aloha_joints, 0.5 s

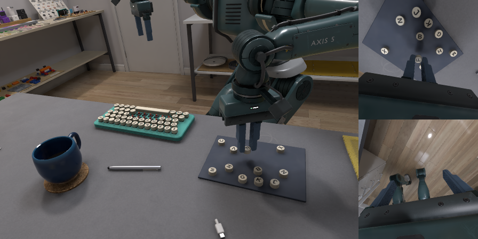R joints 108 46 -88 116 -72 98 -109, 382 -166 186, 0 0 -100, 0 -100 0, 110. L joints 105 88 -109 108 89 -85 93, 368 456 45, 0 0 -100, 96 -29 0, 15. Torso joints 250. Base. Camera 648 794 385, -30 -80 -52, -91 41 -10
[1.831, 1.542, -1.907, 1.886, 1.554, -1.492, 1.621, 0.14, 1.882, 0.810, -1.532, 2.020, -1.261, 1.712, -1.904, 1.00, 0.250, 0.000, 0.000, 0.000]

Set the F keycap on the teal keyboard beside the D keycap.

[1.957, 1.373, -2.001, 1.911, 1.624, -1.495, 1.261, 0.00, 1.882, 0.811, -1.532, 2.020, -1.261, 1.712, -1.904, 1.00, 0.250, 0.000, 0.000, 0.000]
